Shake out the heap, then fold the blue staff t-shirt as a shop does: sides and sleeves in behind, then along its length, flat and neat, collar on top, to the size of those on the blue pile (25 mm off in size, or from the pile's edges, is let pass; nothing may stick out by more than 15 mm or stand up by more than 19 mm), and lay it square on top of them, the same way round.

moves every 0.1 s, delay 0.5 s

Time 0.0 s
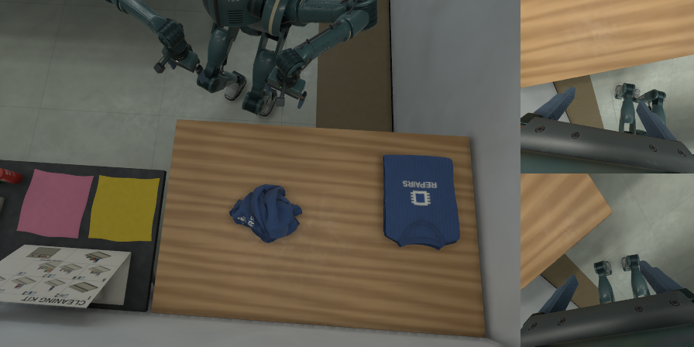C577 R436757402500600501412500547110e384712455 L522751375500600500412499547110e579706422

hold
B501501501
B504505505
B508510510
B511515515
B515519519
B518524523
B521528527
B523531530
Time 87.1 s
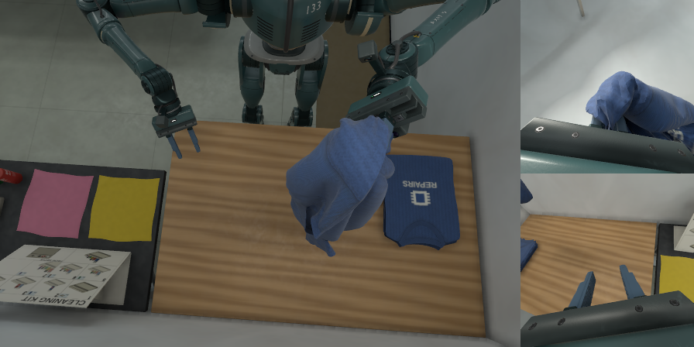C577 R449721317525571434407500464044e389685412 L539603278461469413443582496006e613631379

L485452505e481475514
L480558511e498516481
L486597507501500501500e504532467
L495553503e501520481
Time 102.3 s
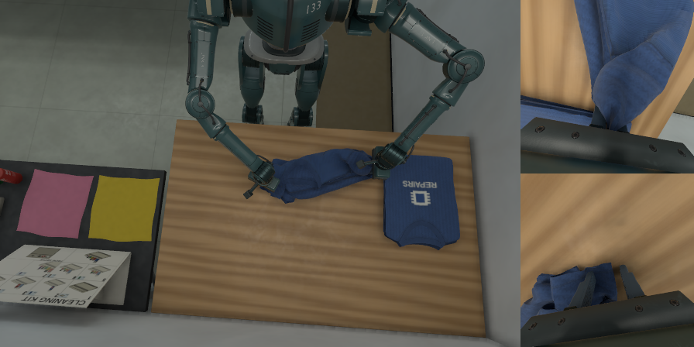C577 R504811311501600500413501549044e455720356 L608796320500600500507500600006e641696371

hold
hold
hold
hold
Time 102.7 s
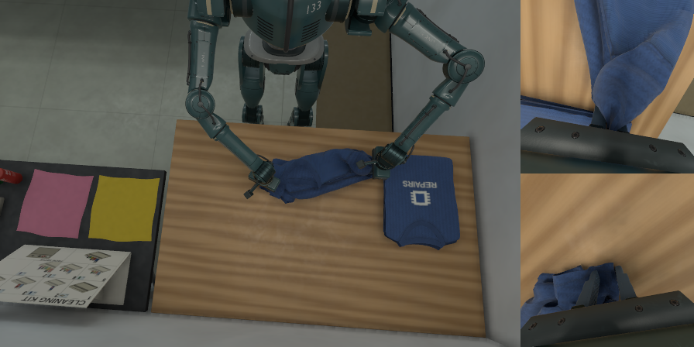C577 R504811310501600499412501548025e455720355 L608796320500600500507500600006e641696371

hold
hold
hold
hold
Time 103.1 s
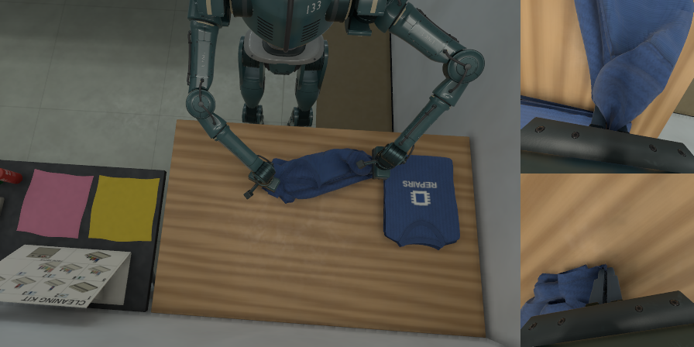C577 R504811310501600500412501548003e455720355 L608796320500600500507500600006e641696371

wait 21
R494496502500504500500 L500493500500500500500
R490486502500508500500 L500485499499500500500
R486473501499512499500 L499476499497500500500
R483463502499515498500 L499470499496500500500
R481460502499516498500 L498467499496500500500
R481460502498516498500 L498467499496500500500
R481461501496514497500 L498468498494500500500
R479461501494512496500 L498468497492500501500
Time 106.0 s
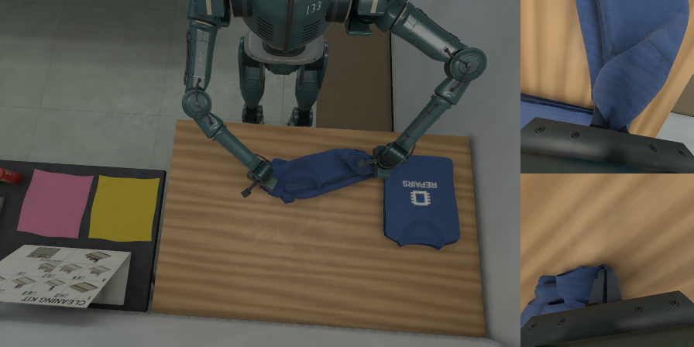C577 R502809311501600500415501553003e452719355 L607793320500600499507501600006e642695372

R479462500491511495500 L497468496490500501500
R478462500490510495500 L497468494490500501500
R477462500490509495500 L497468493489500500500
R477462499490509495500 L497469492489500500500
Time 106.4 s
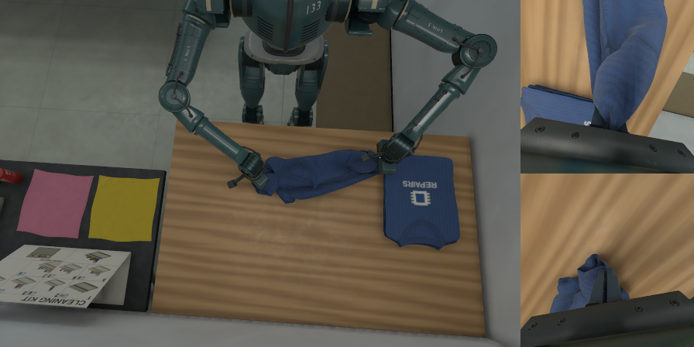C577 R495794312503600497428504569003e437709356 L607781320500600493507507600006e646690378

R476463499489509495500 L497469491489500501500
R476462499489509495500 L497469491489500501500e503494512
R475462500490509495500 L497468490489500501500
R476462500490509495500 L497467490489500500500
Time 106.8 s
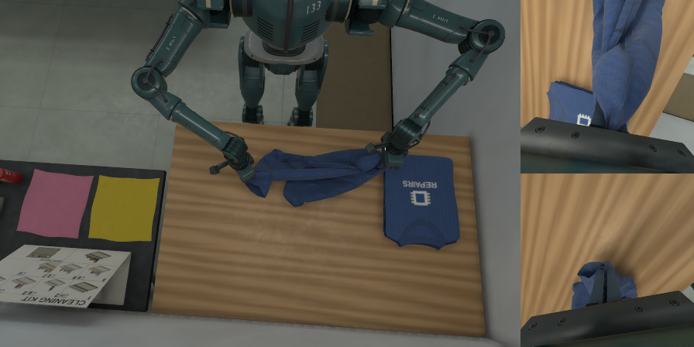C577 R485775312508598483444519581003e421700363 L605765318498598478507522597006e650688386

R476462499489510495500 L497468490489500500500
R477461499489510495500 L497467489489499500500
R477460499490509495500e484489525 L498466489489499500500
R478460498490509495500e487487525 L498465488489500500500
